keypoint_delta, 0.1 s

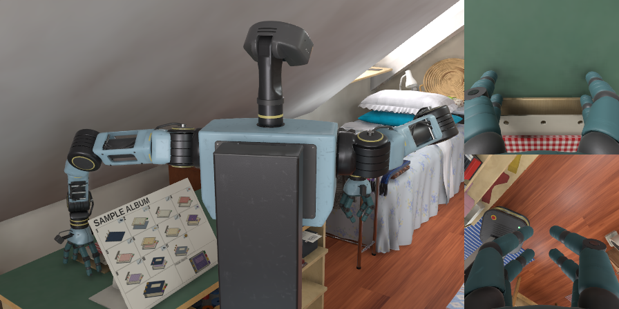R 390 708 1589, 0 100 0, 98 0 19, 20, tips 19 -18 131, 19 18 131, -19 18 131, -19 -18 131. L -521 832 1540, -5 100 -6, -78 0 63, 112, tips 19 66 131, 19 -66 131, -19 -66 131, -19 66 131. Base. Camera 850, -1 29 96, 100 3 0

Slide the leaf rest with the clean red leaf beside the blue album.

R500500500500500500500500500t500500500i500500500m500500500r500500500 L500501501501499499501499499t500499500i500500499m500501501r500499501 B506497500
